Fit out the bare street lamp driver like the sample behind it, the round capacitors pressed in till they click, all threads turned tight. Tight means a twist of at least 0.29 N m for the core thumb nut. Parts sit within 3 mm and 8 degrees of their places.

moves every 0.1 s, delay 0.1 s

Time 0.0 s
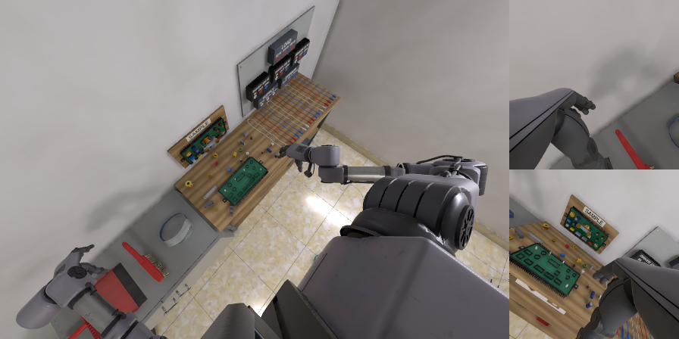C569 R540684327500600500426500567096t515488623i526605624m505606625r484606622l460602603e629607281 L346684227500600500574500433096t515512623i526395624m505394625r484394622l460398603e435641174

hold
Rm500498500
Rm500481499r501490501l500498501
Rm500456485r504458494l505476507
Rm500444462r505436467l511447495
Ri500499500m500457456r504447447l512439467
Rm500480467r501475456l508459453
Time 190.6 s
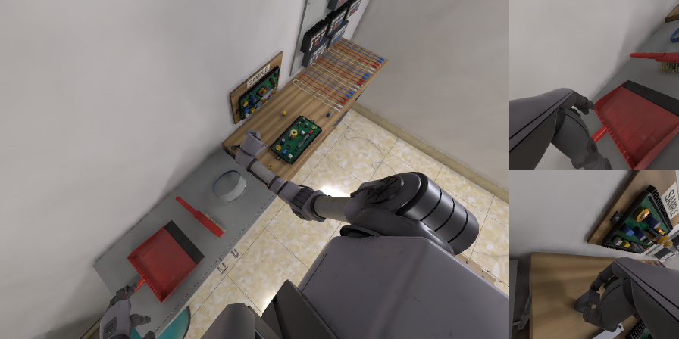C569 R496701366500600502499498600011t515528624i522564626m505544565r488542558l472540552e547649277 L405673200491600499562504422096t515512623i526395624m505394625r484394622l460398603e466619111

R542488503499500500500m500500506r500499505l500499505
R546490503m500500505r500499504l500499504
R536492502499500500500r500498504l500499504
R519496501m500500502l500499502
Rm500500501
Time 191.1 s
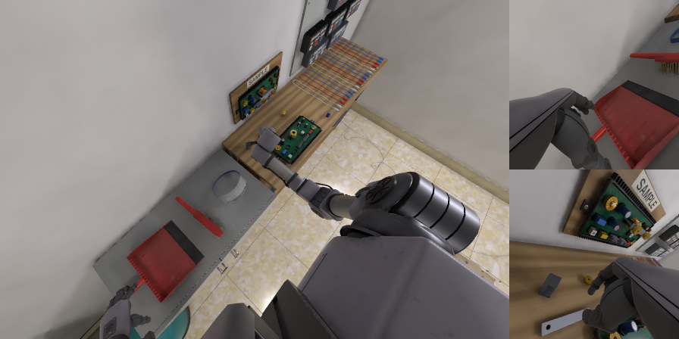C569 R514696367500600501499499600013t515527624i522566626m505544573r489540565l473538559e564650278 L405673200491600499562504422096t515512623i526395624m505394625r484394622l460398603e466619111

hold
R500500501
hold
Rt500496501i501506501m500500504
Rt500485502i502519502m500504522
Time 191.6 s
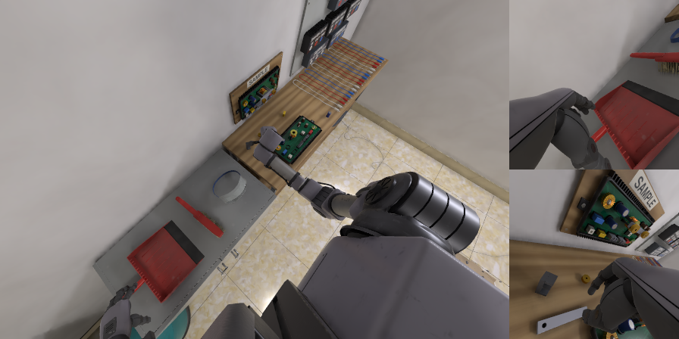C569 R515696368500600501500499600013t515526624i522566626m505544574r489540566l473538559e566650278 L405673200491600499562504422096t515512623i526395624m505394625r484394622l460398603e466619111

Rt500471501i503531501m500527544
Rt500467498i503532498m500552546
Rt500475497i502522496m500556529
Ri501510497m500537508
Rm500518500
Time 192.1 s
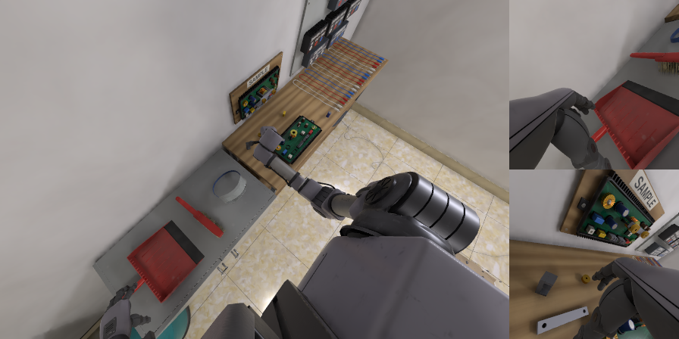C569 R515696368500600501500499600094t515491624i526603625m505595626r489540566l473538559e566650279 L405673200491600499562504422096t515512623i526395624m505394625r484394622l460398603e466619111

Rm500507499
Rt500499500 B500499500
B502492500
B507478500
B512463499
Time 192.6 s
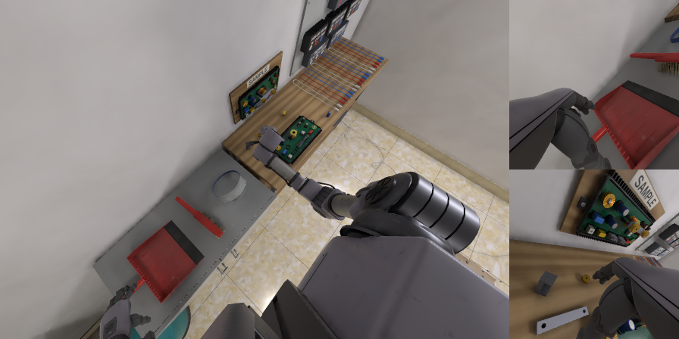C569 R515696368500600500500500600096t515488623i526604625m505606625r489540566l473538559e566650279 L405672200491600498562504422096t515512623i526395624m505394625r484394622l460398603e466619112

B515451499
B516445499
B516445500
B515450500
B512461499
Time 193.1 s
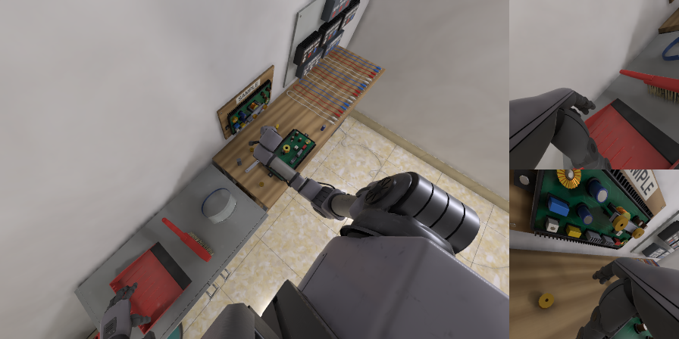C569 R514695368500600501499499600096t515488623i526604625m505606625r489540566l473538559e565650276 L406673199491600499563504422096t515512623i526395624m505394625r484394622l460398603e466619108

B508475499
hold
R499501497
hold
hold
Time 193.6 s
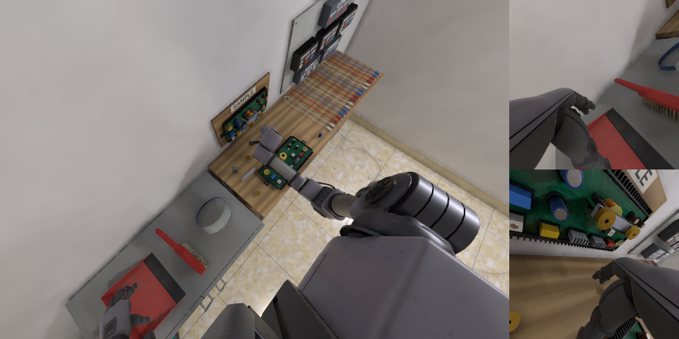C569 R513695365500600500498500600096t515488623i526604625m505606625r489540566l473538559e566649277 L405672195491600498563504423096t515512623i526395624m505394625r484394622l460398603e468619108

hold
hold
hold
R501500502500497500500t500504501i500498501m500498500
R503500505500493500500t500507501i499494500m500494500
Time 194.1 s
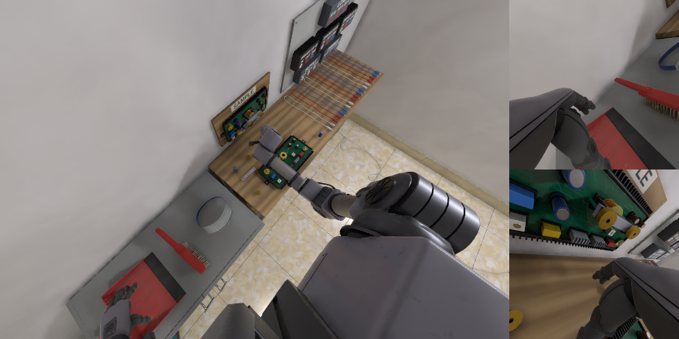C569 R513695365500600500498500600096t515488623i526604625m505606625r489540566l473538559e566649277 L405672196491600499563504423096t515512623i526395624m505394625r484394622l460398603e468619108

R505500507500490500500t500510501i499491500m500491500
R506500508500488500500t500511501i499490500m500489500
R506500508500487500500t500510501i499490500m500489500
R506500508500486500500t500506499i499490500m500489500
R506500508500486500500t500503498i499489500m500489500
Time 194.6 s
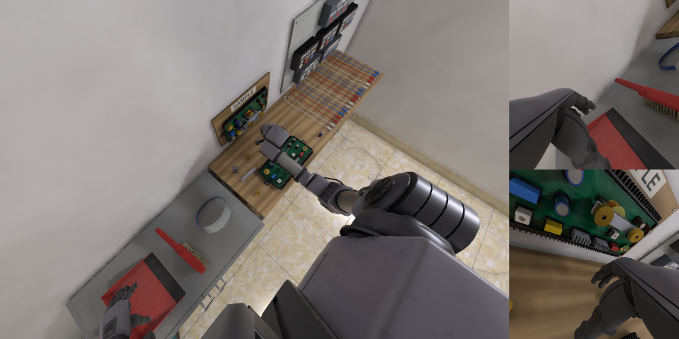C569 R516695369500600500480500598076t515502626i525592625m505594625r489540566l473538559e572648281 L405672196491600499563504423096t515512623i526395624m505394625r484394622l460398603e468618108

R506500509500487500500t500505499i499489500m500489500
R506501509500487500500t500508500i499489500m500489500
R506501508500487501500t500510500i499489500m500489500
R507500508500487501500t500511500i499489500m500488500
R507500508500487500500t500511500i500495500m500490500
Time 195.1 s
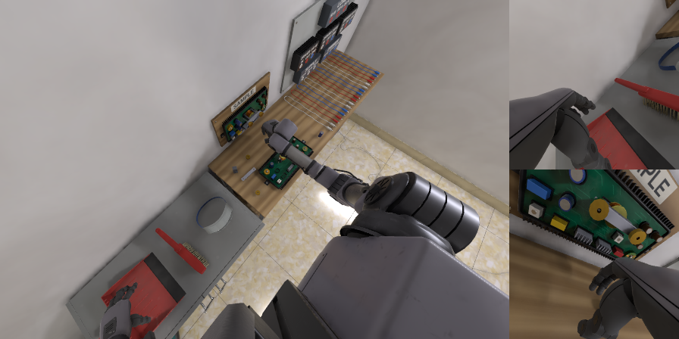C569 R519695373500600500455499589047t515512624i523573625m505575625r489540566l473538559e580644287 L406672196491600499563504423096t515512623i526395624m505394625r484394622l460398603e468618108

R506500509500486500500t500511500i500495500m500495500
R505500509500486500500t500503500i500499500m500499500
R506500509500487500500t500503499i500495499m500497499
R506500508500487500500t499500500i500499500m500499500
R506501508500487500500t500504500
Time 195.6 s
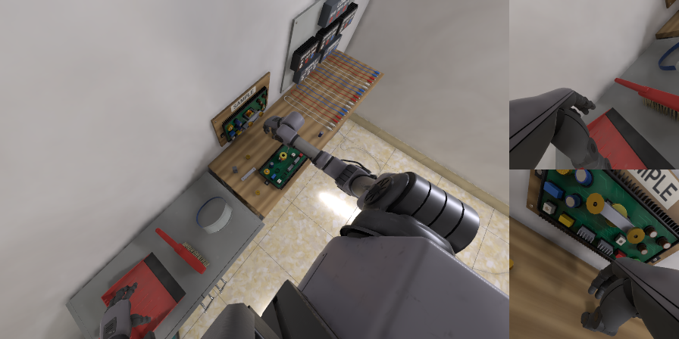C569 R522695378500600500434500575029t515522624i522566625m505567625r489540566l473538559e586639294 L405672196491600499563504423096t515512623i526395624m505394625r484394622l460398603e468618108

R506501509500487500500
R506500509499487500500i500499500m500499500
R506500509499487500500t501507499i500496499m500496499r500501499l500500499
R506500509500487500500t500501500i500499500m500499500r500500501l500500501
R506500508500486500500i500501500m500501500r500500501
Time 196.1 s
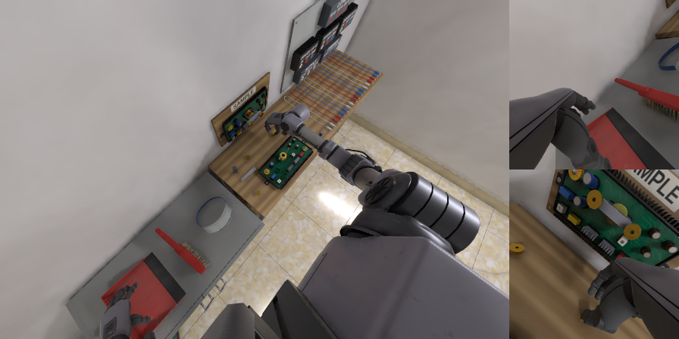C569 R525696383500600500418500557022t515528624i522565625m505565625r489540565l473538559e589634302 L405672196491600499563504423096t515512623i526395624m505394625r484394622l460398603e468618108

R506500508500487500500r500500501l500500501
R506501509500487500500
R506501508500487500500i500501500
R506502507500487500500
R504504505500491500500
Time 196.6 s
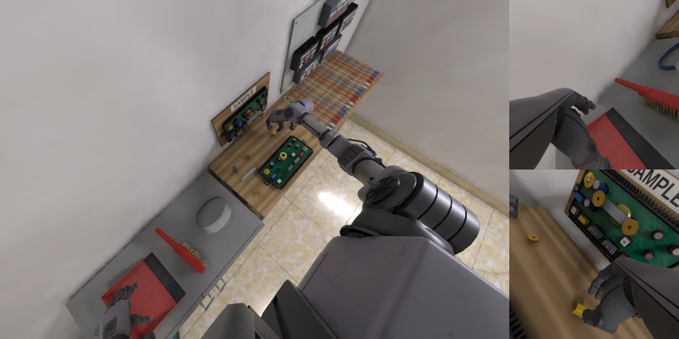C569 R528696387500600500407500536025t515527624i522567625m505567625r489540566l473538560e587630309 L405672196491600499563504423096t515512623i526395624m505394625r484394622l460398603e468618108

R501506502500495500500
R500505499
hold
hold
hold
R500509498t500502500i500499500m500499500
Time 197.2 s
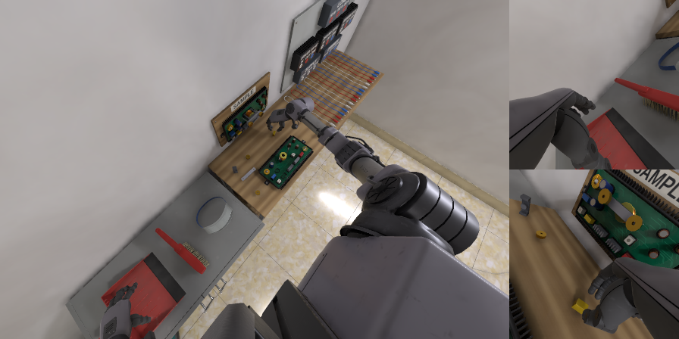C569 R529698388500600500404500529025t515527624i522567625m505567625r489540566l473538560e584629311 L406672196491600499563504423096t515512623i526395624m505394625r484394622l460398603e468619108

R499516496t500505500i500496500m500496500
R498517496
R499513497t500504500i500495500m500496500
R500507499t500504500i500495500m500496500
Rt500504500i500495500m500496500
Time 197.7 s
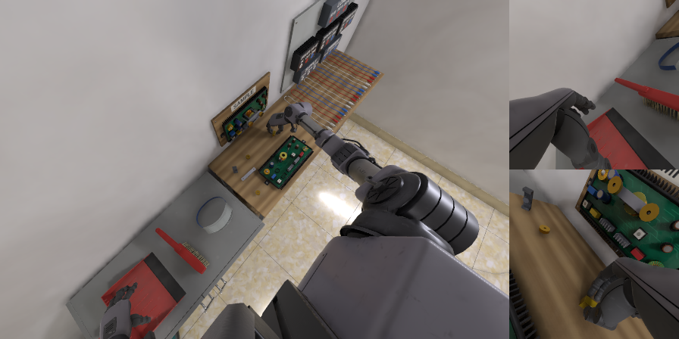C569 R529704386500600500404500530017t515531624i522563625m505563625r489540566l473538560e581631310 L405672196491600498563504423096t515512623i526395624m505394625r484394622l460398603e468619109

Rt500504500i500495500m500496500
Rt500499500i500495500m500495500
Rt500501500i500499500m500499500
Rt501512496i500495498m500496498r500500498l500500498
Rt502524491i499491496m500493496r500500497
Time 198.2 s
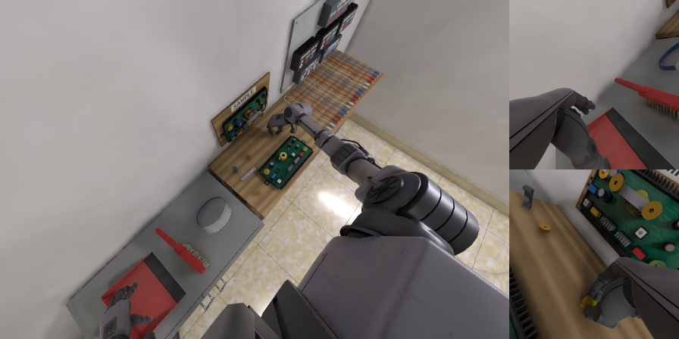C569 R529705386500600500404500530011t515532625i521558626m505558626r489540566l473538560e581631310 L405672196491600499563504423096t515512623i526395624m505394625r484394622l460398603e468619108

R500499500t503530487i499487494m500489494l500500497
R501494499t503527488i499486494m500488494r500500497
R503488497500501500500i499485494r500500497l500500498
R509481484502503501500t504526489m500487494l500500498
R514475469503506503500r500500497l500500498
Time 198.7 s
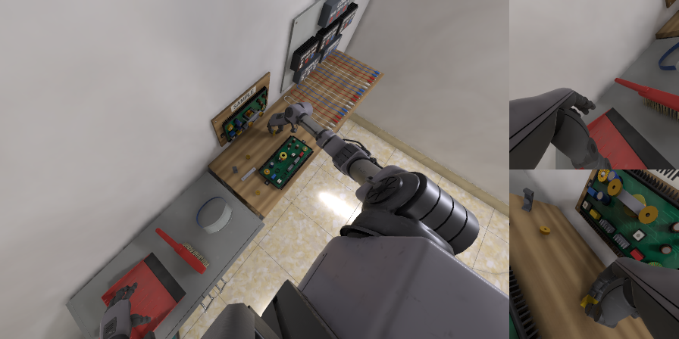C569 R529702385500600500405500530007t515536624i521558625m505558625r489540562l473538557e584631309 L405672196491600499563504423096t515512623i526395624m505394625r484394622l460398603e468619108

R517472457503507504500
R517470451504508504500r500501497l500501498
R514475449504508504500
R512482445503507504500
R510490441503507505500r500501498l500501498
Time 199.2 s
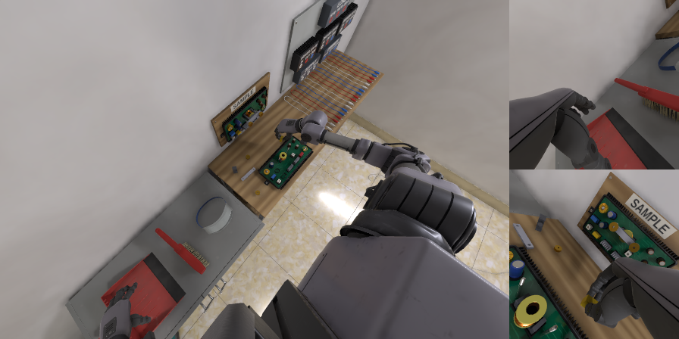C569 R537688365496600508409493542007t515536624i521558625m505558625r488541558l473538554e617616299 L406672196491600499563504423096t515512623i526395624m505394625r484394622l460398603e468618108

R508498440504508505500
R506505439504508504500
R504511442504508503500
R500520448504508503500r500501500l500501499
R495527453504507503500
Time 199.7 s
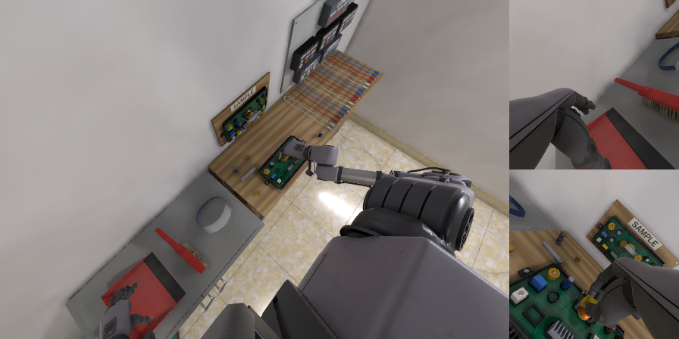C569 R541688335491598516417484553007t515536624i521558625m505558625r488542556l472539552e630615275 L406672196491600499563504423096t515512623i526395624m505394625r484394622l460398603e468618108

R494526466503505502500
R496518483502503501500
R500509495
R501504499
hold
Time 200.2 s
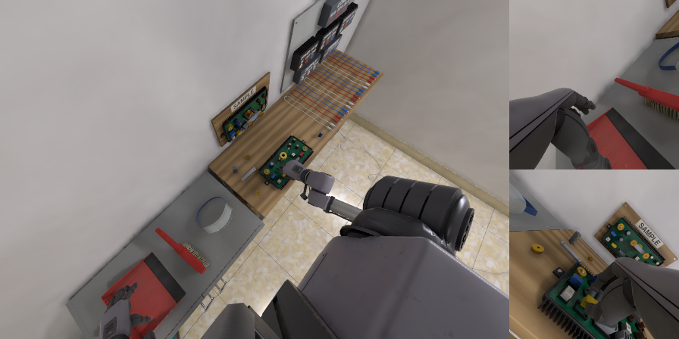C569 R539698321490597522422478559007t515536624i521558625m505558625r488543556l472540551e619628245 L405672196491600499563504423096t515512623i526395624m505394625r484394622l460398603e468619109

hold
R500502500498503500500
R500504500497505499500
R500504500
R500503500
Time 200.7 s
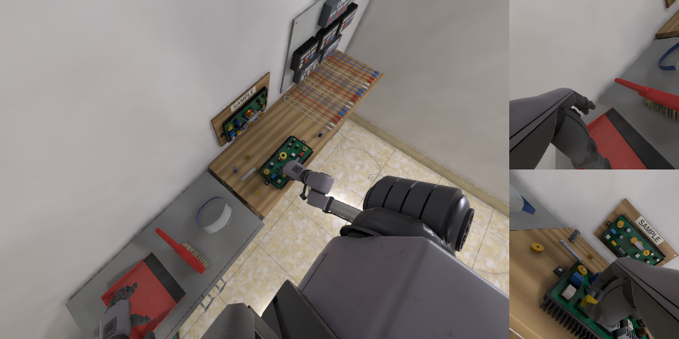C569 R539699320491598520424480562007t515536624i521558625m505558625r488543556l472540551e618629245 L405672196491600499563504423096t515512623i526395624m505394625r484394622l460398603e468619108

R500502499
R500501497
R500501498497501499500
R500501501494501498500
R499503503490500496500
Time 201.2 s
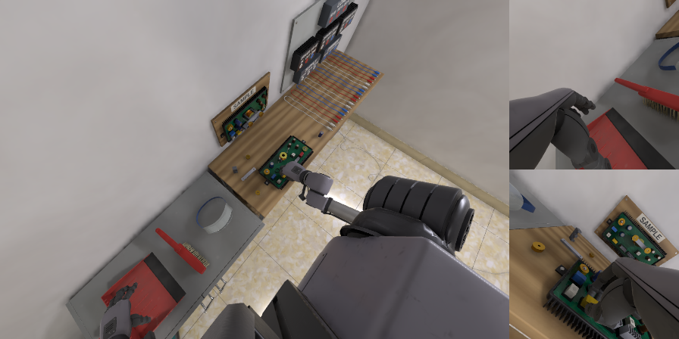C569 R539700320492598518425482563007t515536624i521558625m505558625r488543556l472540551e617630244 L406672196491600499563504423096t515512623i526395624m505394625r484394622l460398603e468619108

R498504504488499495500
R498506504489500495500
R499507503493500497500
R500506501
R500504500
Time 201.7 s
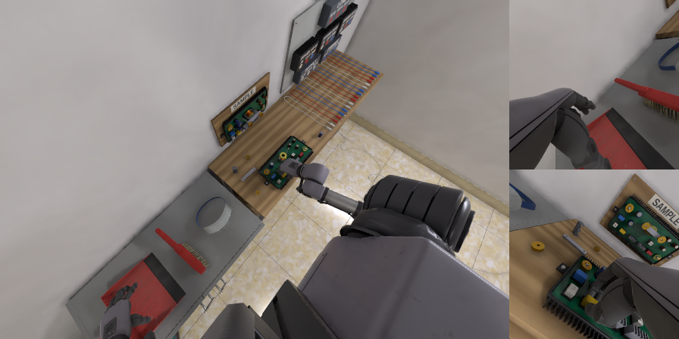C569 R539702321498600502424497565007t515536624i521558625m505558625r488543556l472540551e616631253 L406672196491600499563504423096t515512623i526395624m505394625r484394622l460398603e468619108

hold
R500504500
Rt503520492i499489496m500491495
R500502500t501507498i500496499m500497499
R500500500t500499500i500501500m500501500
R500499500
R500499500i500501500m500501500
R500499500t500500499i500501500m500501500
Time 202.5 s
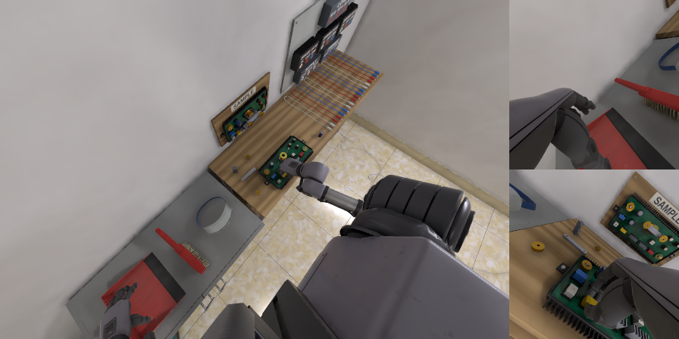C569 R539702321499600501424498565011t515533624i522559625m505559625r488543556l472540551e617631254 L405672196491600499563504423096t515512623i526395624m505394625r484394622l460398603e468619108

R500498500500500500500t500498500i500503500m500503500
R500494500500499500500t500496500i500504500m500504500
R500489501500497500500
R501480501500488500500t500498500r500499503l500499503
R500473501499479499500i500501500r500499505l501498505
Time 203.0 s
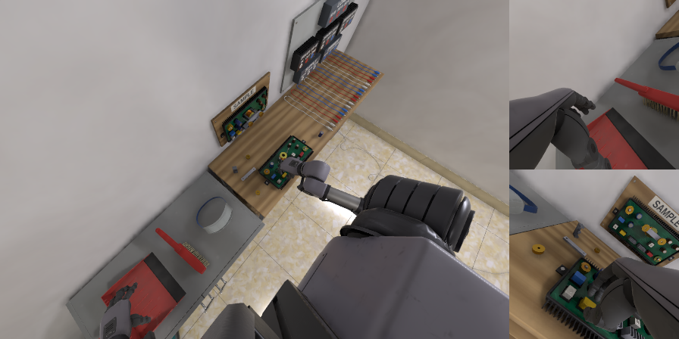C569 R539698321499600501422498562019t515530624i522563625m505563625r488543556l472540551e618630255 L405672196491600499563504423096t515512623i526395624m505394625r484394622l460398603e468618108

R501474501499477499500r500499505l501498506
R499480501499481499500r500499505l500499505
R499490499499489500500m500501500r500499505l500499504
R499496499r500499504
hold
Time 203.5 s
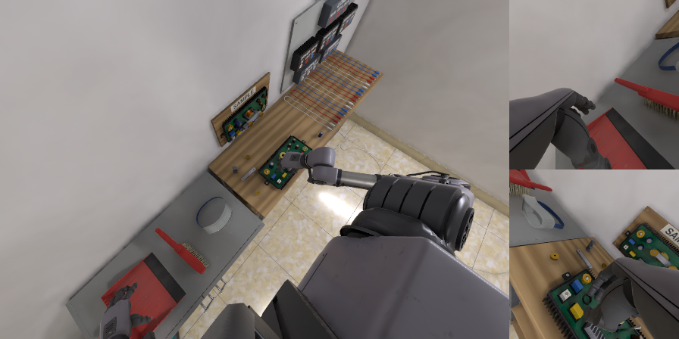C569 R539689321500600500406500535019t515530624i522564625m505564625r489541564l473538559e629614277 L405672196491600499563504423096t515512623i526395624m505394625r484394622l460398603e468618108

hold
B499500500
B492496500
B479488500
B465480499
B457475499
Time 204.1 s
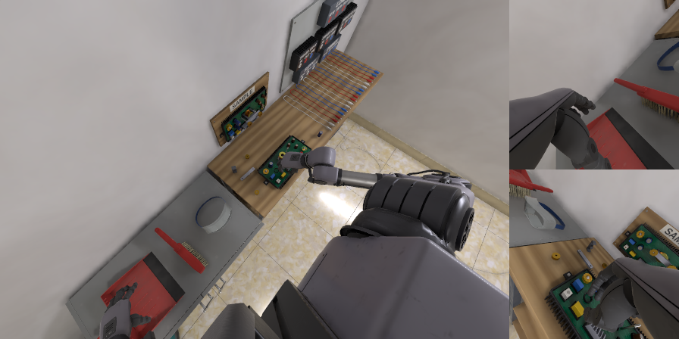C569 R540689321499600500406499535020t515530624i522564625m505565625r489540565l473537559e632614277 L406672196491600499563505422096t515512623i526395624m505394625r484394622l460398603e470619108

B457475499
B463479500
B475486500
B489494500
hold
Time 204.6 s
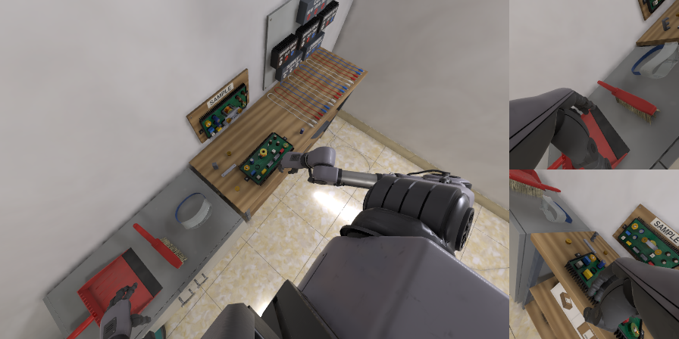C569 R538690322500600500407500536020t515530624i522564625m505565625r489540565l473537559e628615277 L404674197491600499562504422096t515512623i526395624m505394625r484394622l460398603e465620110

hold
hold
hold
hold
R500500502t500499501i500501500
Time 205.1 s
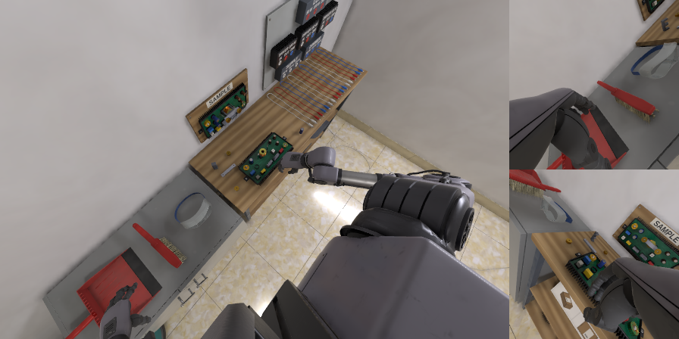C569 R537690322500600500407500536020t515530624i522564625m505565625r489540565l473537559e627615278 L402674198491600499562504422096t515512623i526395624m505394625r484394622l460398603e464620110

R506501514500498500500t500495501i500505500m500504500
R512502528500496500500t500495500i501505500m500505500
R519503543500494500500
R523504552500493500500i500502500
R522503551500493500500
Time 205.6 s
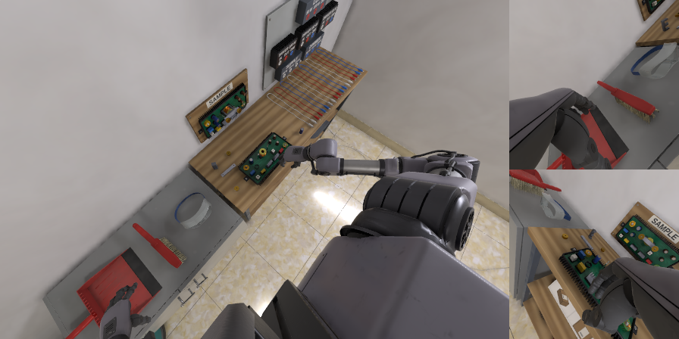C569 R541691332500600499405500531029t515525624i522569625m505569625r489540565l473537559e628605292 L402674198491600499562504422096t515512623i526395624m505394625r484394622l460398603e464620110

R519503547500494500500
R517503542500494499500
R518503541501494499500
R518503542500494500500
R520503546500494500500
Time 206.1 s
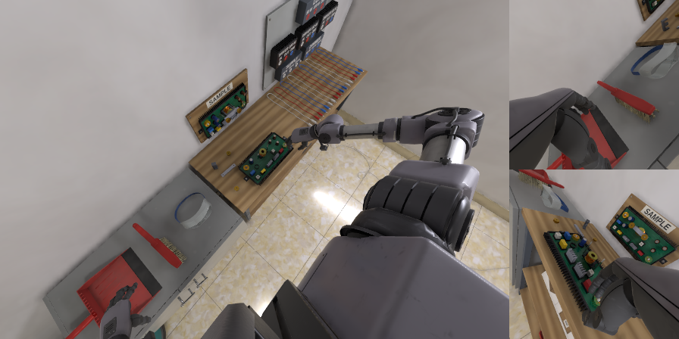C569 R552693357500600500402500520030t515525624i522570625m505570625r489540565l473537559e621592312 L402674198491600499562504422096t515512623i526395624m505394625r484394622l460398603e464620110

R521503551500493500500
R522504551500492500500
R521504548500493500500
R519505542500494499500
R514507531501495499500
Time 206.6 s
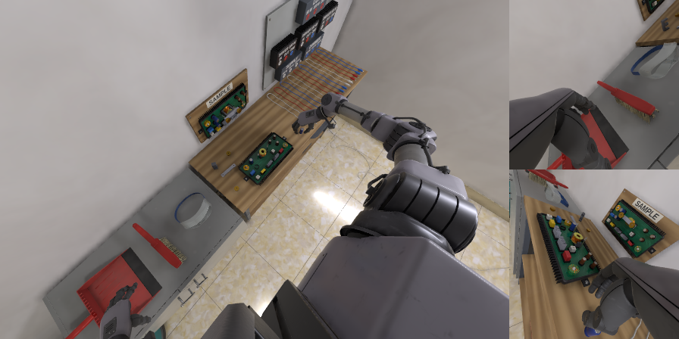C569 R562694380499600500400499509030t515525624i522570625m505570625r489540565l473537559e608610315 L402674198491600499562504422096t515512623i526395624m505394625r484394622l460398603e464620110

R508509517500497499500
R505507507
hold
hold
hold
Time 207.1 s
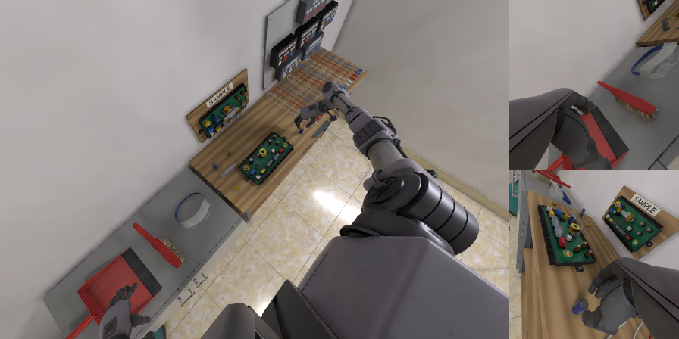C569 R567697391499600499400499503030t515525624i522570625m505570625r489540565l473537559e592615321 L402674198491600499562504422096t515512623i526395624m505394625r484394622l460398603e464620110

R500508498t500501500i500498500m500498500
R500516496t500504500i499495500m500495500
R500517496
R501513497t500504500i499494500m500495500
R500507499t500503500i499494500m500495500
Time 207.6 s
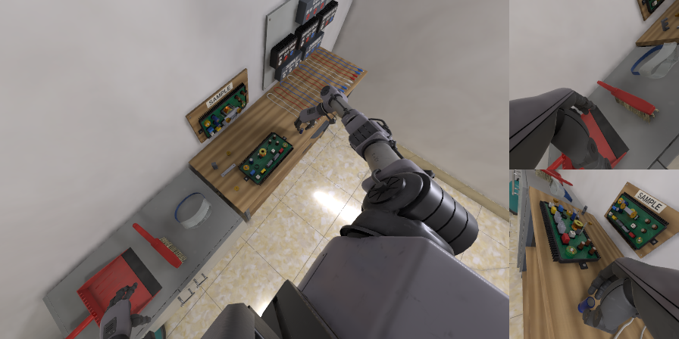C569 R567702390500600500400500503023t515527624i522566626m505566625r489540565l473537559e589617321 L402674198491600499562504422096t515512623i526395624m505394625r484394622l460398603e464620110

R500502500t500503500i499494500m500495500
Rt500503501i499494500m500495500
Rt500503501i499494500m500495500
Rt500499500i500498500m500495500
Rt501511497i500494498m500496498l500500499
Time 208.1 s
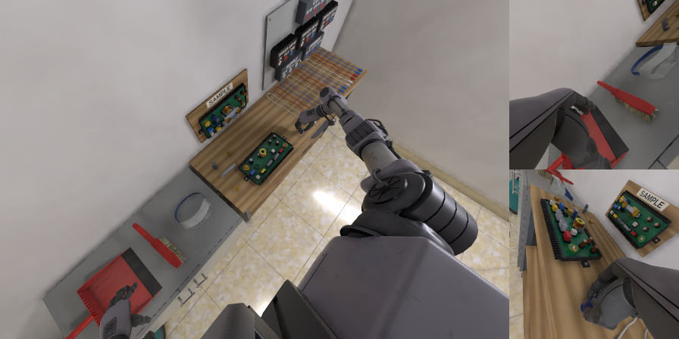C569 R567704390500600500400500503014t515530625i521559626m505559626r489540565l473537559e587618322 L402674198491600499562504422096t515512623i526395624m505394625r484394622l460398603e464620110

Rt502522492i499490495m500492495r500500497l500500498
R500500500t504531487i499486494m500489493l500500497
R500495501t503529488r500500497
R500488501500500501500i499485494m500487494r500500497l500500498
R501483501501500503500i499484494l500500498
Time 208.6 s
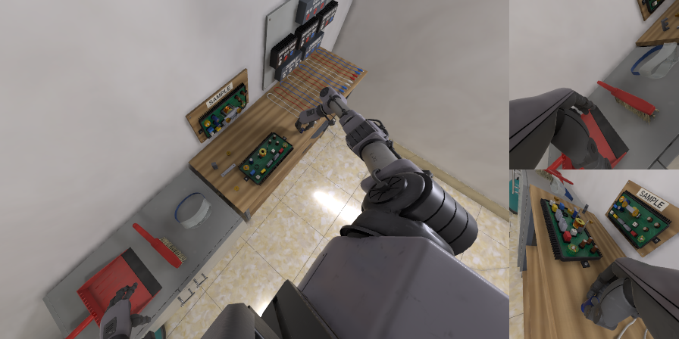C569 R567703390500600500400500503010t515533624i521558625m505559625r489541563l473537557e588618321 L402674198491600499562504422096t515512623i526395624m505394625r484394622l460398603e464620110

R501481499500500504500r500500497l500500498
R501487498500500503500
R500495499t503526489m500486493r500501497l500501498
hold
hold
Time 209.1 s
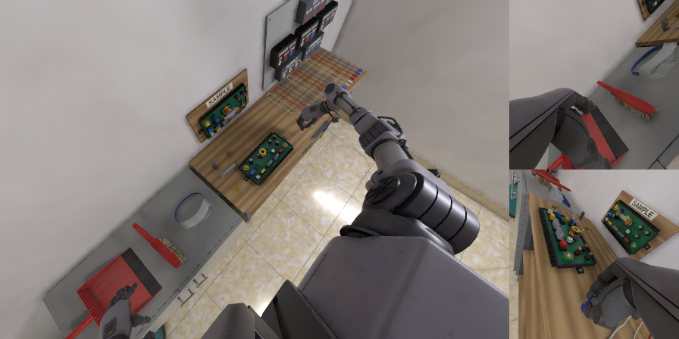C569 R567697390496600500400496503010t515533624i521557626m505559625r488541559l473537554e596614320 L402674198491600499562504422096t515512623i526395624m505394625r484394622l460398603e464620110

Rr500501498l500501498 B501501500
B509505500
B522512500
B535519500
Rr500501500l500501499 B543523500
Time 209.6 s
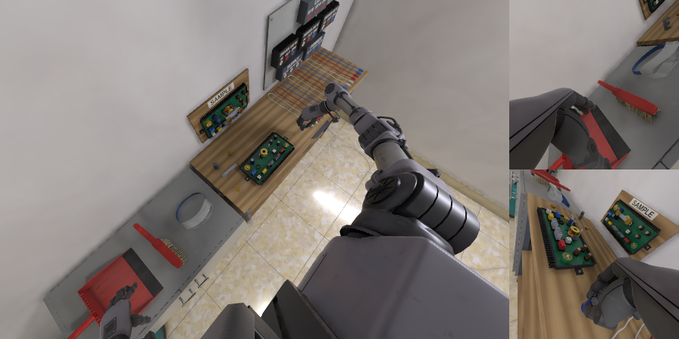C569 R567697387496600500400496503010t515533624i521557626m505559625r488542556l473539551e595614318 L403674194491600499563504422096t515512623i526395624m505394625r484394622l460398603e465620107

B544523499
B537519499
B524513500
hold
hold
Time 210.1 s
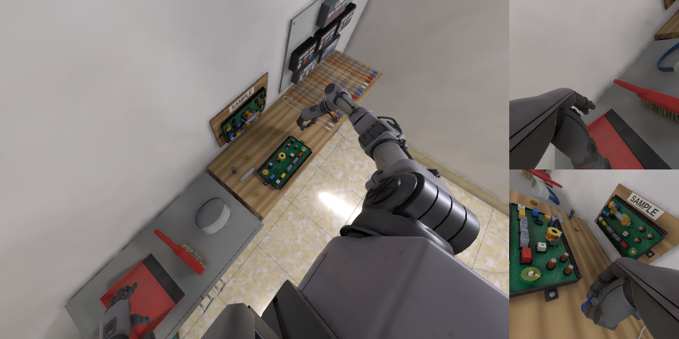C569 R567695390495600500400495502010t515533624i521557626m505559625r488543556l472540551e597613320 L404672196491600499563505423096t515512623i526395624m505394625r484394622l460398603e467619109

hold
hold
hold
hold
hold
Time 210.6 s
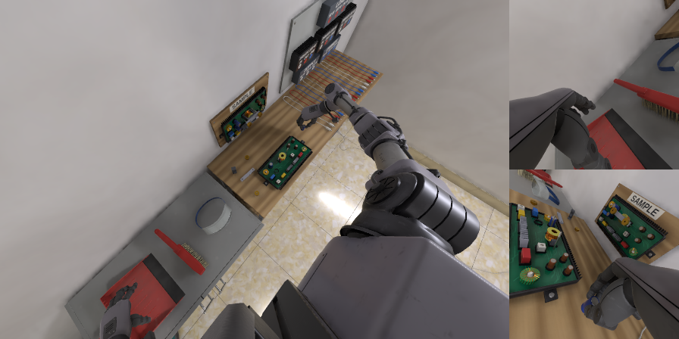C569 R568695389496600500400496502010t515533624i521557626m505559625r488543556l472540551e598613320 L405672196491600499563504423096t515512623i526395624m505394625r484394622l460398603e468619108

hold
R498496486500495501500
R496491470500490502500
R495487454500485502500
R490484445499481503500
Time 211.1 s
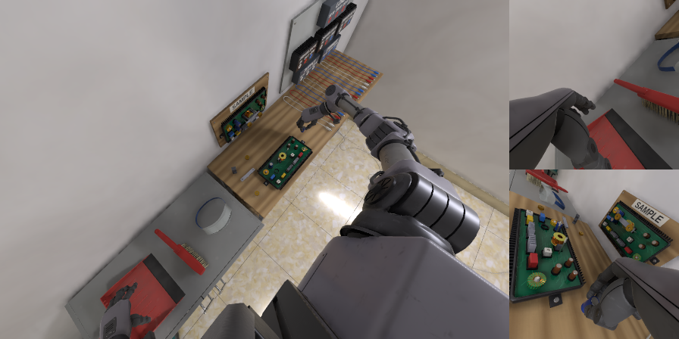C569 R568693384494600500400495495010t515533624i521557626m505559625r488543556l472540551e605610317 L405672196491600499563504423096t515512623i526395624m505394625r484394622l460398603e468619108

R483486440498479503500
R477491441498478504500
R471496443498479504500
R466499444498479504500
R462503450498479503500
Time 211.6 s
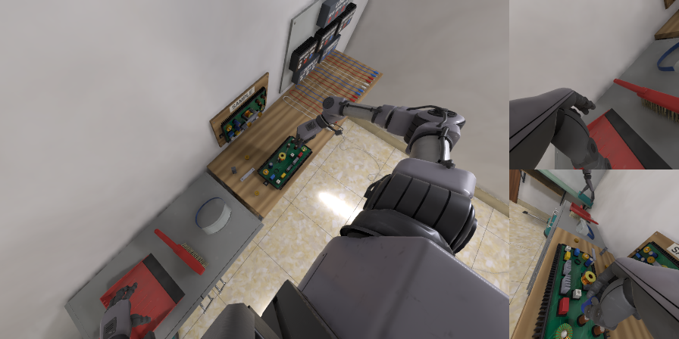C569 R558688355490599496409490461010t515533624i521557626m505559625r488543556l472540551e619594315 L406672196491600499563504423096t515512623i526395624m505394625r484394622l460398603e468619108

R458508455497478503500
R453512462497479503500
R451516468498481502500
R463516479499486501500
R479513488499492501500
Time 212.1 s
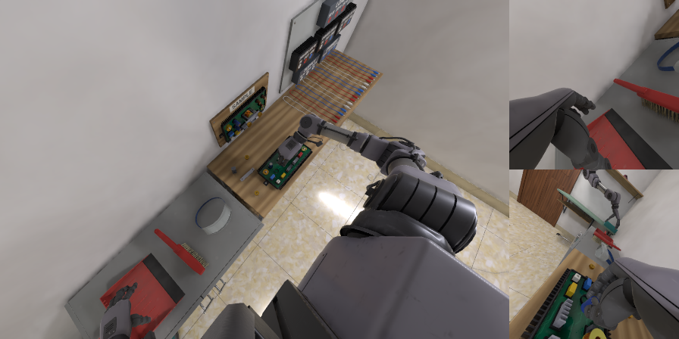C569 R536692332488599489430483431010t515533624i521557626m505559625r488543556l472540551e609621303 L405672196491600498563504423096t515512623i526395624m505394625r484394622l460398603e468619109

R493507496499497500500
hold
R500501500500500500500
hold
hold
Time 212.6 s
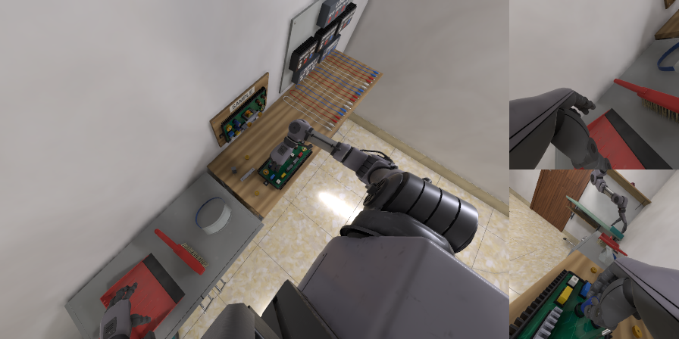C569 R530696329488598487435482426010t515533624i521557626m505559625r488543556l472540551e601630299 L405672196491600499563504423096t515512623i526395624m505394625r484394622l460398603e468619108

hold
hold
hold
R501499500
hold
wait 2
